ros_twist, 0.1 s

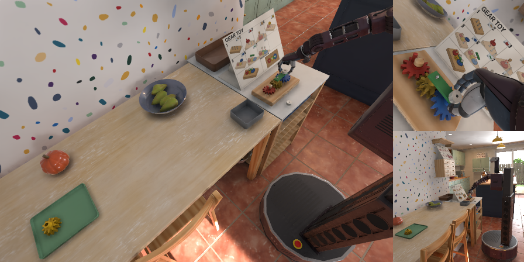R 566 -219 98, -1 0 -100, 94 34 0, 32, tips 13 17 104, 20 61 105, 6 61 105, -8 34 55, -18 33 50. Base. Camera 54 605 809, 54 -25 -81, -55 -83 -11

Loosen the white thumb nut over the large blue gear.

twist: {linear: {x: 0.008, y: -0.001, z: 0.004}, angular: {x: 0.04, y: -0.02, z: -1.85}}
gripper: {position: 0.032}
thumb: {thumb_x: 0.000, thumb_y: 0.000, thumb_z: 0.000}
index: {index_x: 0.000, index_y: 0.000, index_z: 0.000}
middle: {middle_x: 0.000, middle_y: 0.000, middle_z: 0.000}
ring: {ring_x: 0.000, ring_y: 0.000, ring_z: 0.000}
little: {little_x: 0.000, little_y: 0.000, little_z: 0.000}
cmd_vel: {linear: {x: 0.000, y: 0.000}, angular: {z: 0.00}}
